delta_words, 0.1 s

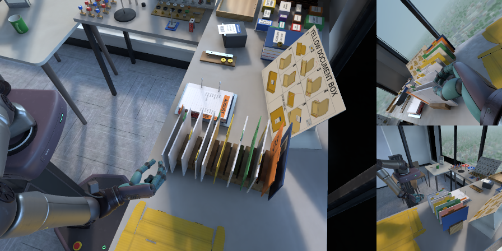R -115 719 315, 39 13 91, 92 0 -40, 10, tips 15 34 124, 23 59 125, 6 59 125, -10 40 66, -22 39 60. Base. Camera 882, -1 84 54, 100 2 0

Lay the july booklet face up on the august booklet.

R right 2 down 24 away 9 tipaway 0 close 1t500500500i500500500m500500500r500500500l500500500 B500500500
